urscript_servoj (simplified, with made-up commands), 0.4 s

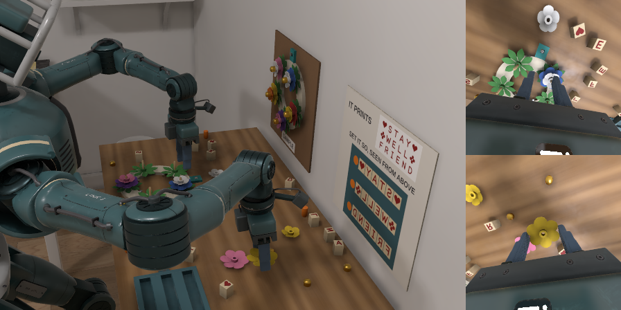R joints 117 64 -121 108 -86 77 -124, 450 -334 67, 10 -2 -99, -27 -96 -1, 58. L joints 97 29 -95 101 96 -88 71, 441 82 76, -1 0 -100, -1 -100 0, 35. Torso joints 267. Base. Camera 28 -1060 753, 39 79 -48, 90 -43 1
right: servoj([2.0350, 1.1250, -2.1068, 1.8776, -1.5010, 1.3456, -2.1605])
right: rq_move(121)
left: servoj([1.6935, 0.5026, -1.6516, 1.7620, 1.6776, -1.5307, 1.2404])
left: rq_move(173)
set_torso([0.267])
set_base([0.000, 0.000, 0.0000])

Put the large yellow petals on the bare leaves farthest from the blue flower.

right: servoj([2.0085, 0.9391, -2.0361, 1.9966, -1.4683, 1.3366, -1.9764])
right: rq_move(128)
left: servoj([1.7026, 0.5857, -1.6779, 1.6382, 1.6820, -1.5326, 1.3251])
left: rq_move(198)
set_base([0.000, 0.000, 0.0001])
